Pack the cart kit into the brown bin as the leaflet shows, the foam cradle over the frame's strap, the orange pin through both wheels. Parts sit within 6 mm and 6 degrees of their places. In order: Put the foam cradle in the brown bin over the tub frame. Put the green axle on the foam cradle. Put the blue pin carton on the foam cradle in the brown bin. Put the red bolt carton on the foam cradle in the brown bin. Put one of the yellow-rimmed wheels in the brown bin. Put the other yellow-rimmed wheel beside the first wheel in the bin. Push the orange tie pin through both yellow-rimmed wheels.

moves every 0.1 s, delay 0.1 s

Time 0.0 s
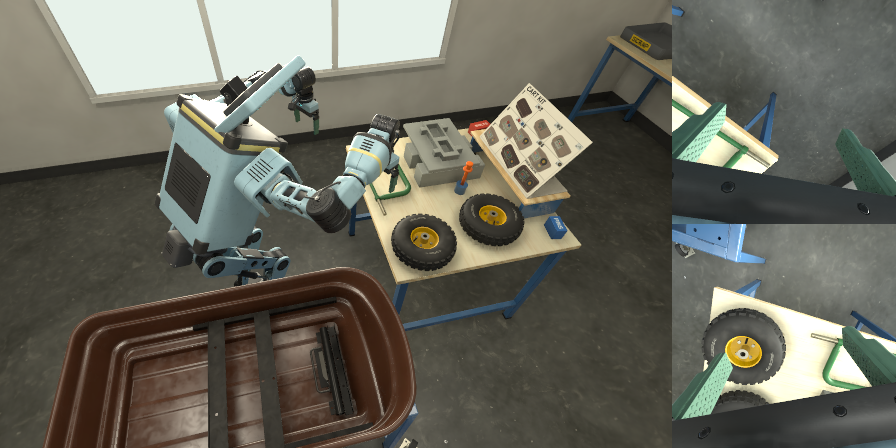C550 R536725478500600500431500573110e495691416 L469742579499600500431500572110e417719625

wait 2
R500501500
R500502499501501501500
R500504498503501501500
R500506498504501501500
R500507499504501502500
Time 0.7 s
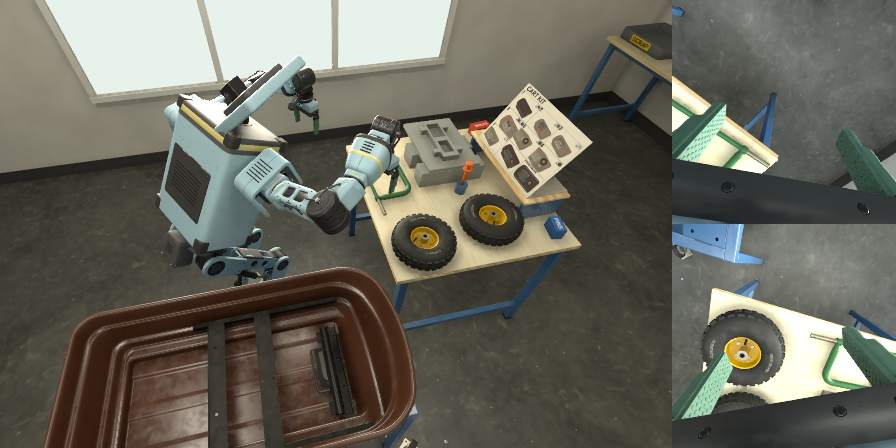C550 R536726477499600503432497573110e495695415 L469742579499600500431500572110e417719625

R500508501504501503500
R500510502505501503500e506520496
R500512503506501503500e507526495
R500512506507500503500e508526497
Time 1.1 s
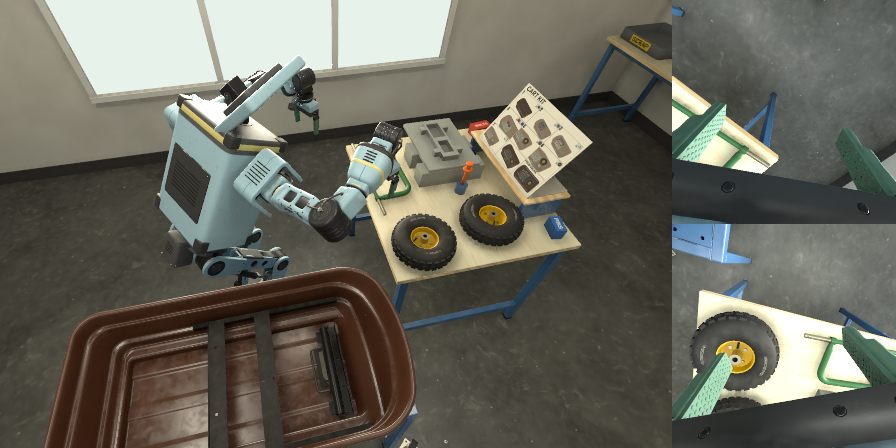C550 R536730478495599510434489574110e498703413 L469742579500600500431500572110e417719625

R499512510507499504500e510527500
R498513513507498504500e512526504
R498512517506497503500e513526506
R497510521506496503500e516526510
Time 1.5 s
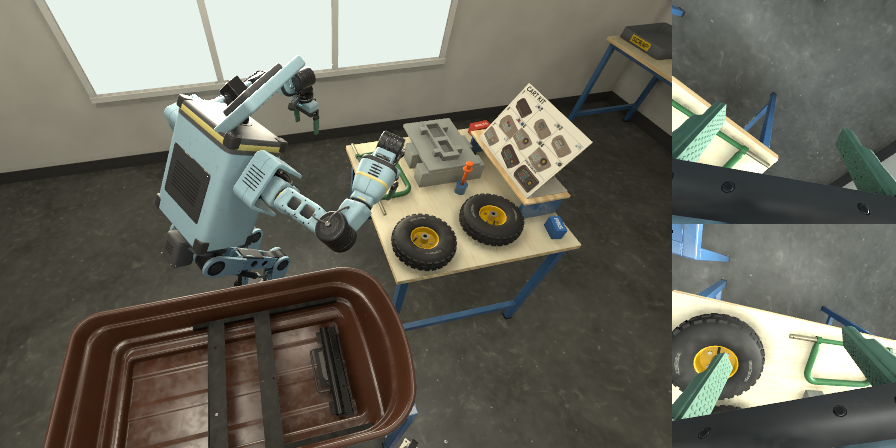C550 R536735483489597520433478571110e502715414 L469742579499600500431500572110e417719625

R496509525506495503500e518526514
R495507529506494503500e519524518
R493504532505493502500e520520521 Le500499501
R491501535504493501500e520514525 Le500500501
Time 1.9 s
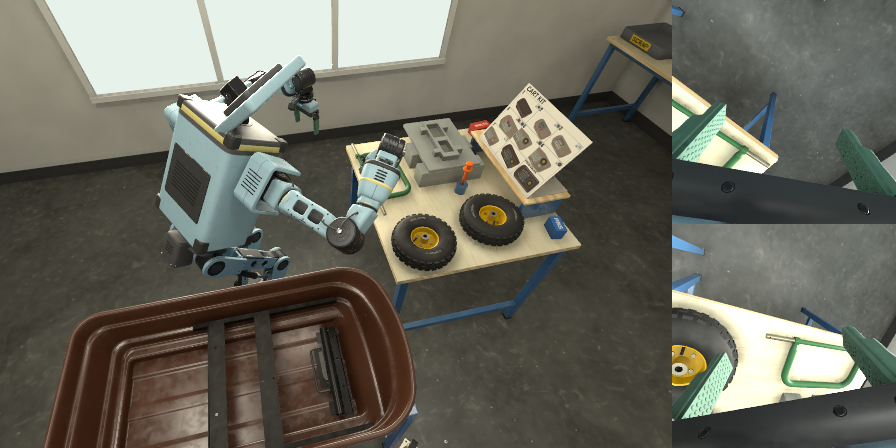C550 R533739495483595528429469563110e511725422 L469742579500600500431500572110e417719625

R487500537502492502500e522511530
R485499537500492502500e521507531
R483497537499492501500e520501534
R482494536498492500500e519498536
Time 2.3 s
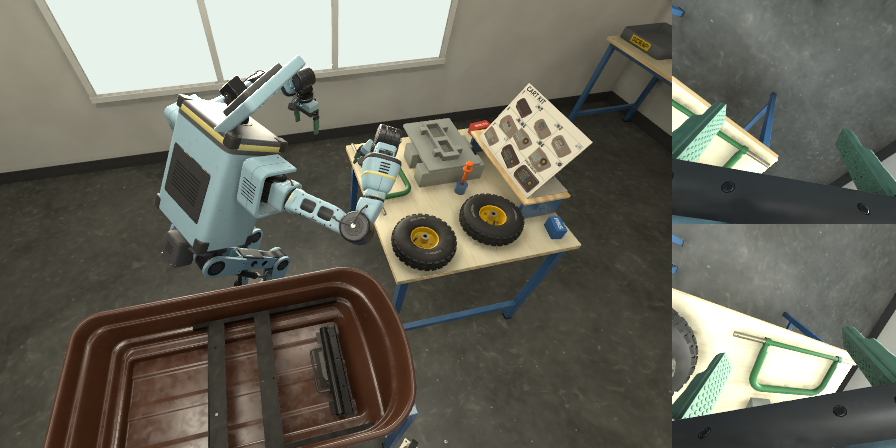C550 R527738511478594527422467553110e520728436 L469742579499600500431500572110e417719625

R481492534498492498500e516493535
R480491531497492497500e513487533
R480490528496492496500e511484532
R481490525495493495500e509482532
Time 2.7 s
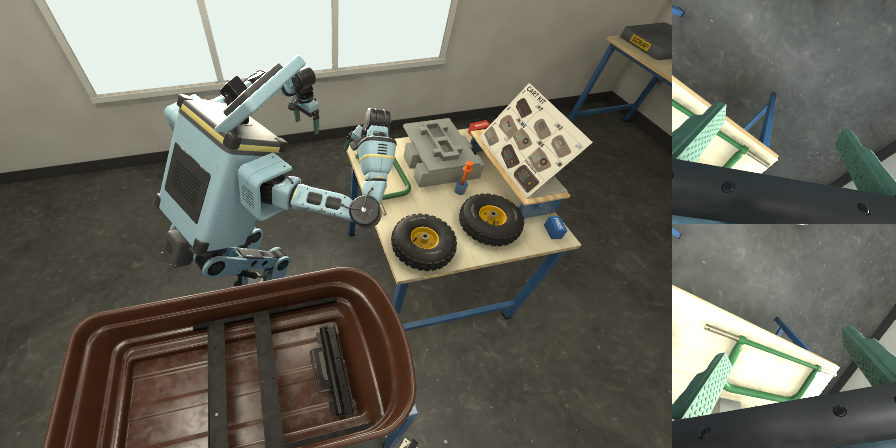C550 R519735525478596520415472545110e526723451 L469742579499600500431500572110e417719625

R482490522495495494500e507481531
R483490520495495493500e503480528
R484491516495496493500e502480526
R486491514495497493500e500479522
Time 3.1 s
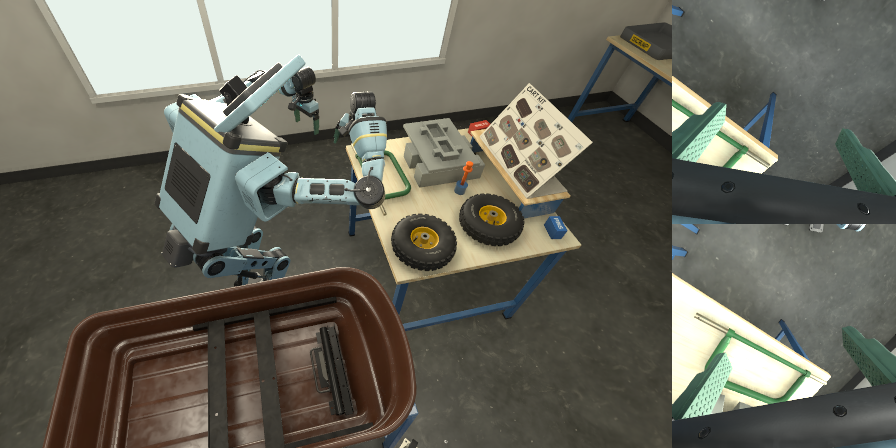C550 R511730534487599510409484539110e528714463 L469742579499600500431500572110e417719625

R488493511496497493500e498479519
R490493509497498494500e498483514
R492494507497498495500e498486513
R494497505497499496500e498489510
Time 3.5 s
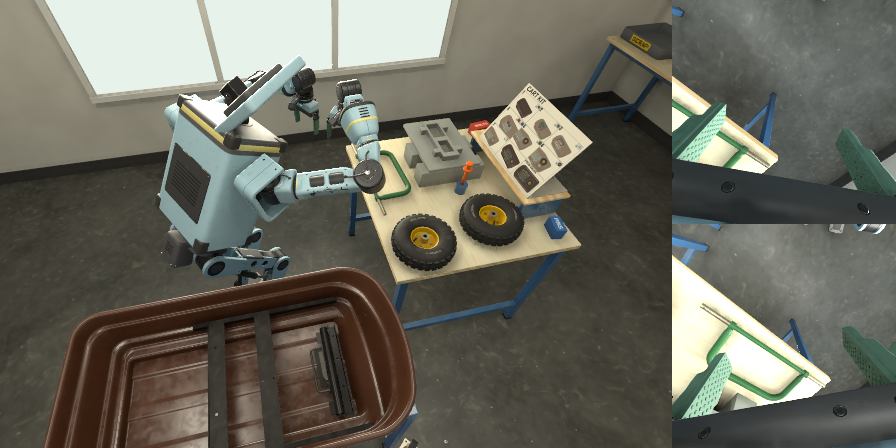C550 R506727539496600504407495537110e527707471 L469742579499600500431500572110e417719625

R496499503497500497500e498491506
R497500501498501499500
hold
hold
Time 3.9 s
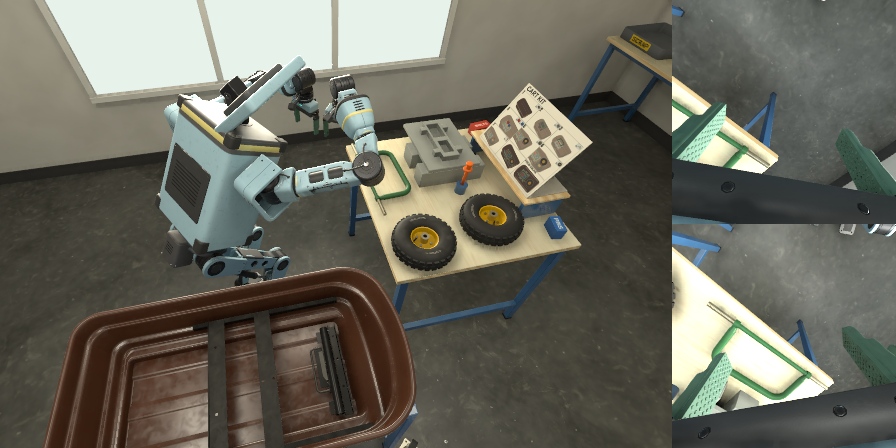C550 R504727540500600500407500537110e526704472 L469742579499600500431500572110e417719625

hold
B503500497
B509500490
B519499479
B529498469
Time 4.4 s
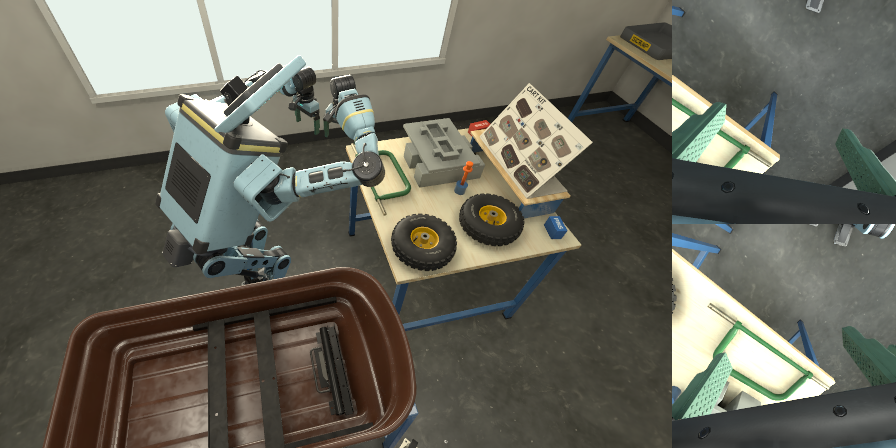C550 R506727539500600500408500539110e528704471 L472742579500600500432500573110e424719627

B538497460
B545496451
B552495443
B558495437
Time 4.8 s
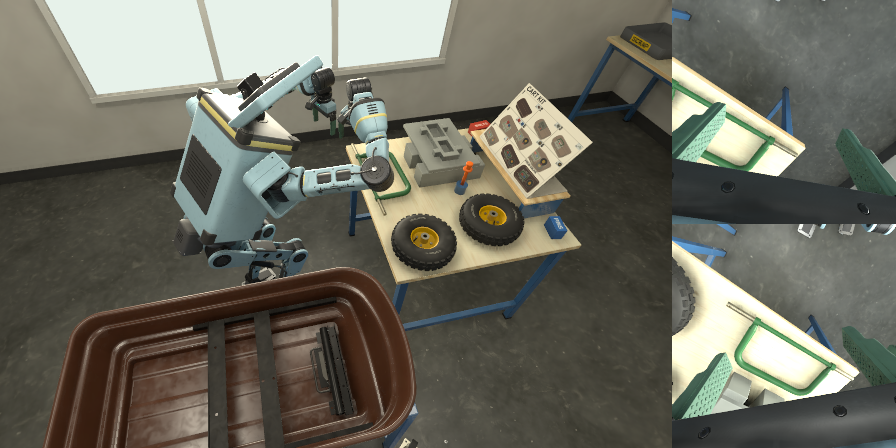C550 R524727534500600500414500551110e537704462 L494742578500600500442500582110e456719632

B563494432
B565493429
B568492426
B568493425
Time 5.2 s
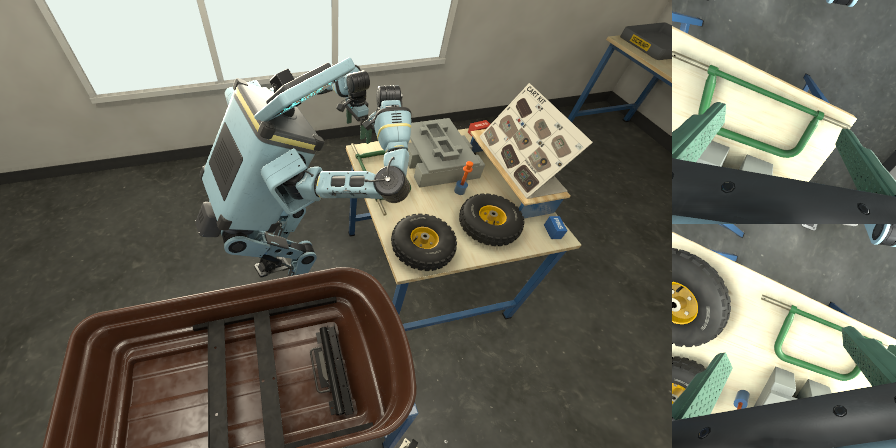C550 R549727521500600500426500567110e547704448 L530742571499600500461500592110e504719631

B567493426
B565493429
B562493432
B558494437
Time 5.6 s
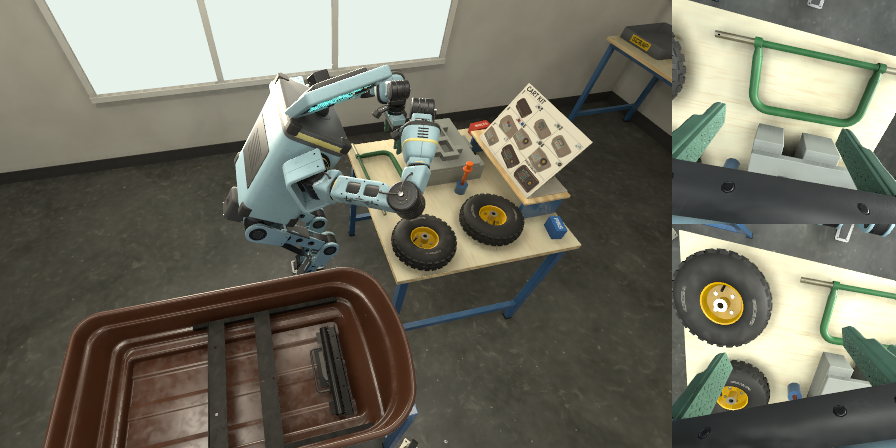C550 R572727502500600500443500582110e554704432 L565742555499600500482500598110e552719619

B551495444
B544497452
B537498460
B529498468
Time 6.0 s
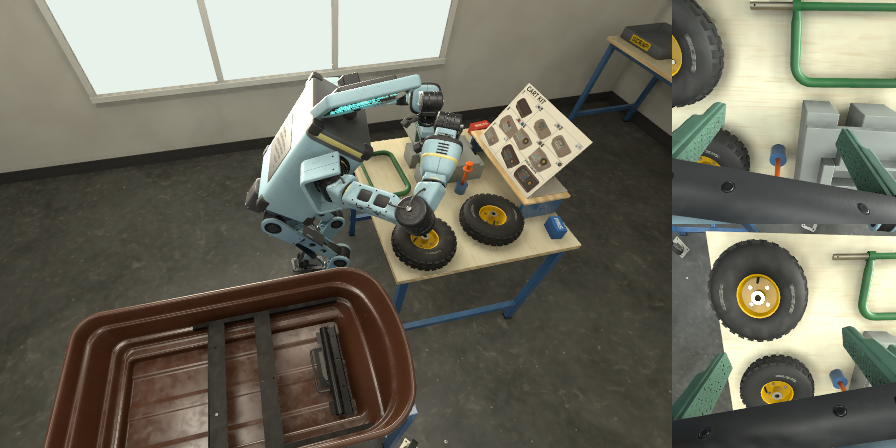C550 R587727485500600501457500590110e557704420 L587742538499600500498500600110e583719606

B519498478
B509499490
hold
hold
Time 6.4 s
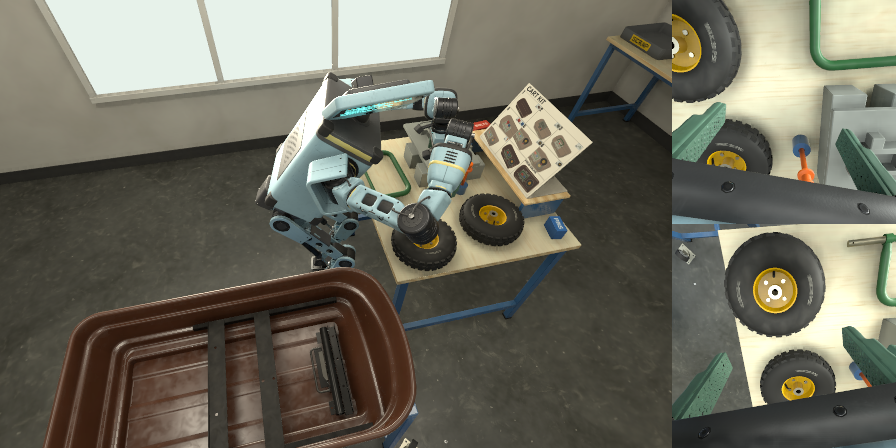C550 R591727478500600501462499592110e558704416 L595742531499600501504499600110e591719601

hold
hold
hold
hold
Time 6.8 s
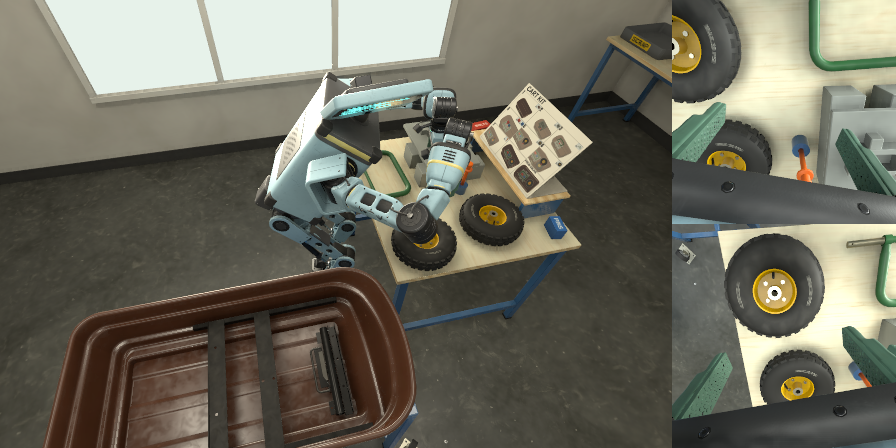C550 R590727479500600500462500592110e557704416 L594742532500600500503500600110e591719601

R499500501500500500470 L501500502500500500460
R494500508e499493502 L505503512500499500460e499493516
R489500516e498485504 L510505525500498500460e497486533
R482499526e497477507 L515506539500496500472e493481547
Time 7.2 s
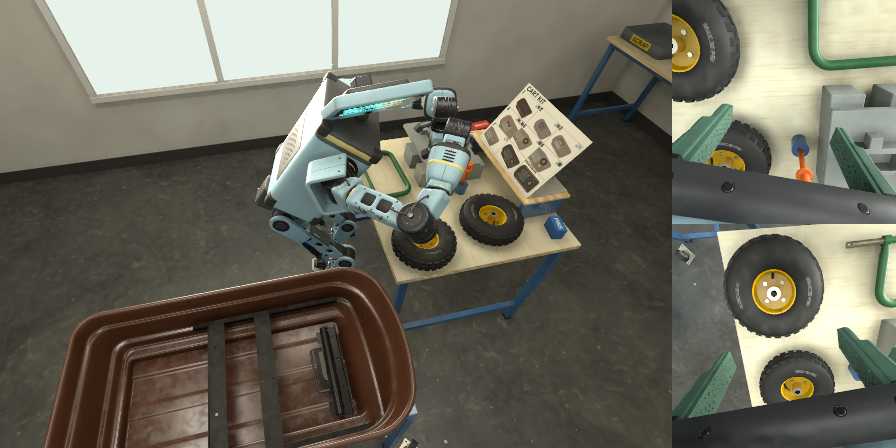C550 R589727481500600501462500592087e557701417 L596743535500600501502499600083e590716608

R477499532e502479512 L518508547500495500500e488480553
R477500531e507485515 L520510551500495500500e484480554
R480500526500499500500e508489514 L521510550500496500500e482487548
R486499519 L521509549500496500500e484499542
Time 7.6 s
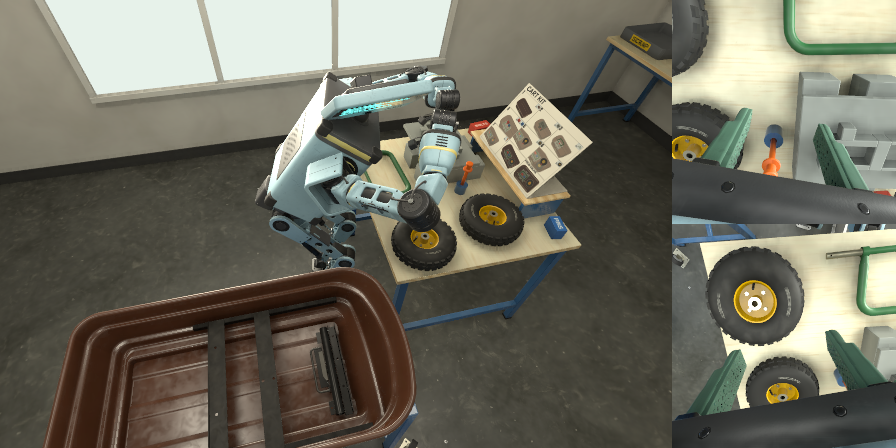C550 R580727493500600500462500592080e559694423 L603747556500600500496500600062e584709630

R491500512 L521510550500495500500e484509540
R495500506 L521510551500495500500e484512536
L520510550500495500500e483511533
R500500500 L520509550500495499500e482507530
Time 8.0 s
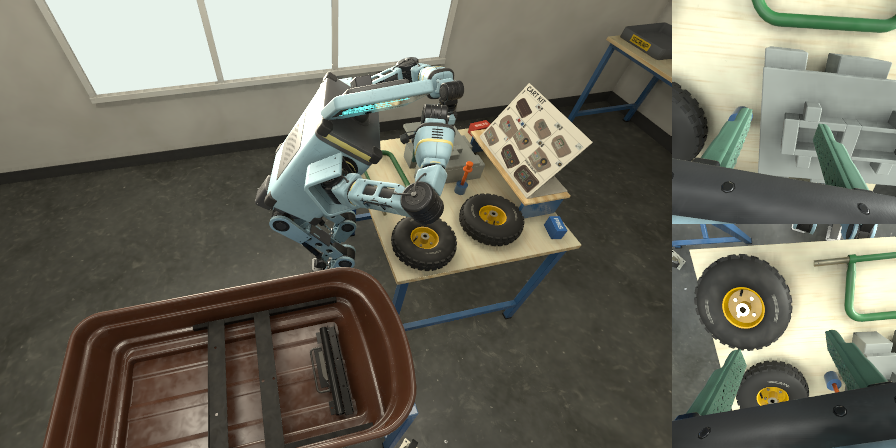C550 R576727498500600500461500592080e560693425 L612751578499600500489500599062e577713646

L521509549500495499500
L521510550500495500500
L520514549501495500500
L517522540501496500500
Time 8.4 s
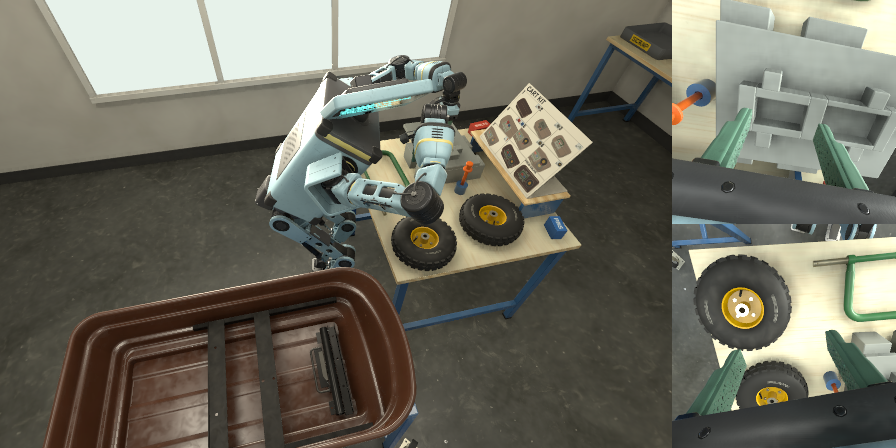C550 R576727498500600500461500592080e560693424 L621756600500600499481501598062e570717657

L512530528500498500500
L507528515
L502521505
L500511500
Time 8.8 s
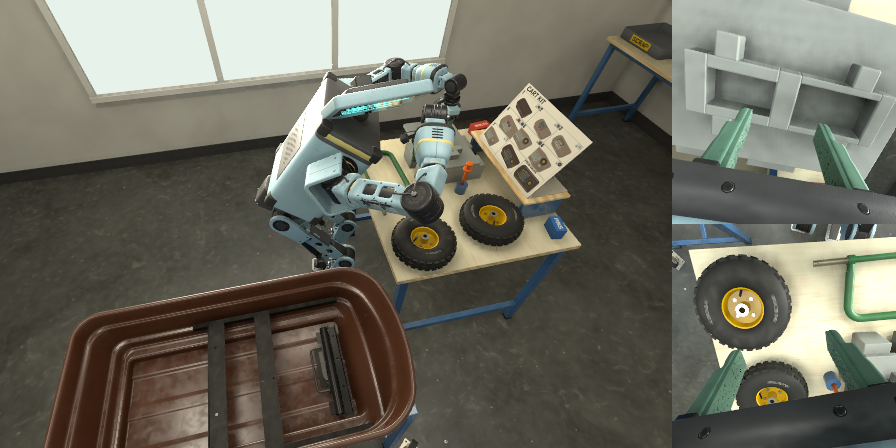C550 R576727498500600500461500592080e560693424 L625767610500600500479500598062e567722660

L500503500
hold
L500500500500499500500
hold
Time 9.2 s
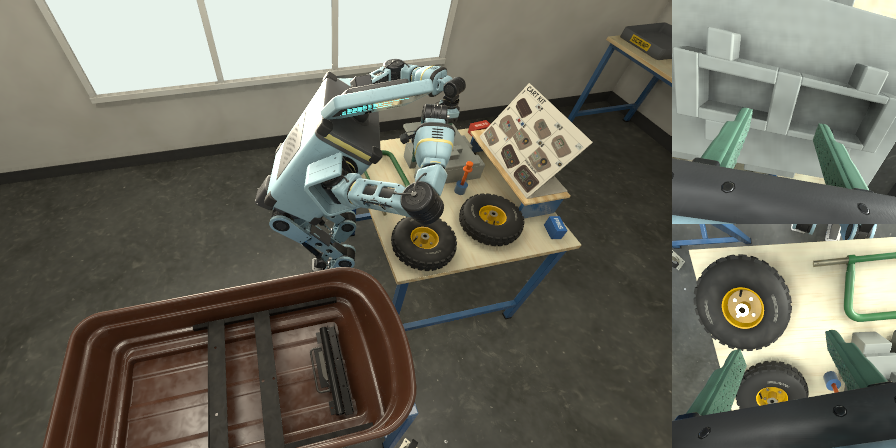C550 R576727498500600500461500592080e560693424 L625769610500600500478500598062e567723660

hold
L500511499e499501501
L500522499e499505501
L500524500
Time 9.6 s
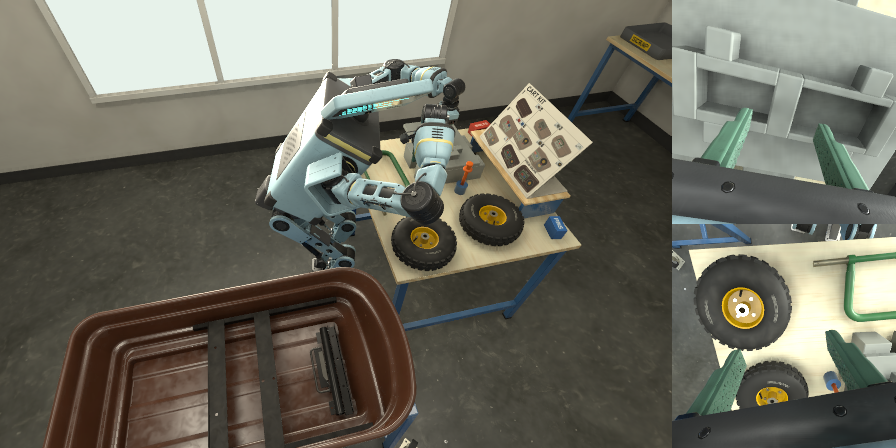C550 R576727498500600500461500592080e560692424 L625773610500600500478500598062e567724660

L501521500
R500500500 L500519500
L500517500
L500516500
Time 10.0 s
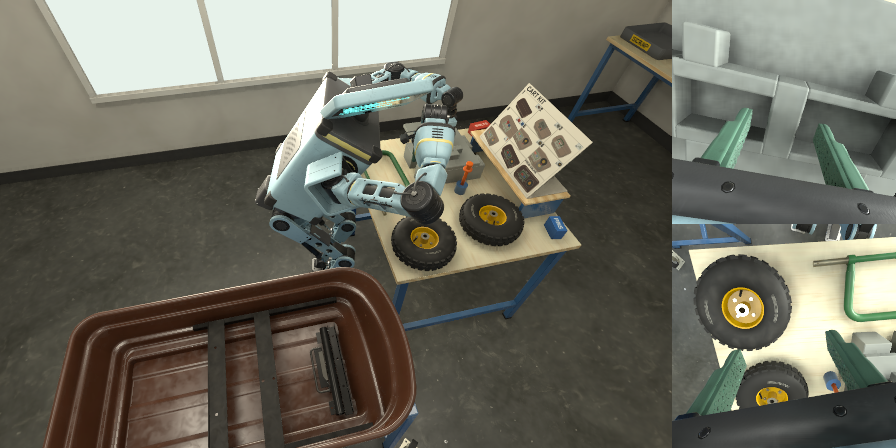C550 R576727498500600500461500592080e560692424 L625782610500600500478500598062e567727660

L500513500
L500508500
hold
hold
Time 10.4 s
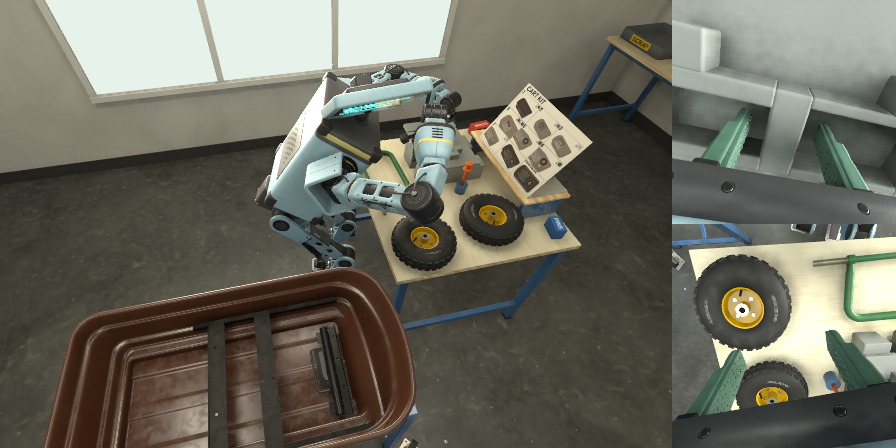C550 R576727498500600500461500592080e560692424 L625786610500600500478500598062e567729660

L500499500500500500463
hold
hold
hold
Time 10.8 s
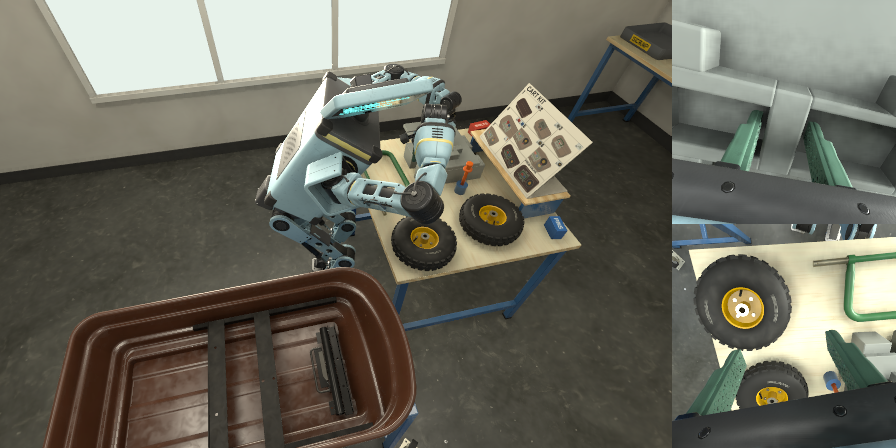C550 R576727498500600500461500592080e560692424 L625786610500600500478500598030e567729660

hold
hold
L500500500500500500495
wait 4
L500488500500500500490
L500475500
L500460499e501483500
